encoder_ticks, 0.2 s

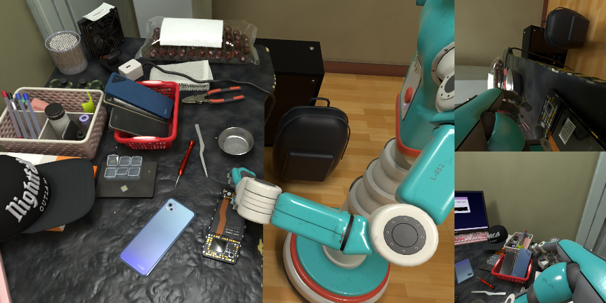R joints 84 44 -37 91 -89 71 -128, 422 -94 344, -5 79 -61, 99 10 5, 63, tips 10 -8 81, 14 69 82, 3 70 83, -8 70 80, -19 69 68. L joints 25 55 -26 85 97 -58 -101, 369 230 20, 44 -1 -90, -2 100 -2, 13, tips 11 -15 72, 11 -47 73, 4 -29 49, -6 -26 43, -14 -26 40. Torso joints 298. Camera 300 585 632, 15 -59 -80, -96 -27 2
3002,2553,1624,3080,1037,2861,592,63,10,-8,81,14,69,82,3,70,83,-8,70,80,-19,69,68,2337,2679,1755,3016,3151,1390,904,13,11,-15,72,11,-47,73,4,-29,49,-6,-26,43,-14,-26,40,298

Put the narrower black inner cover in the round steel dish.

3002,2553,1624,3080,1037,2861,592,63,10,-8,81,14,69,82,3,70,83,-8,70,80,-19,69,68,2332,2668,1759,2995,3161,1392,885,13,11,-15,72,11,-47,73,4,-29,49,-6,-26,43,-14,-26,40,298
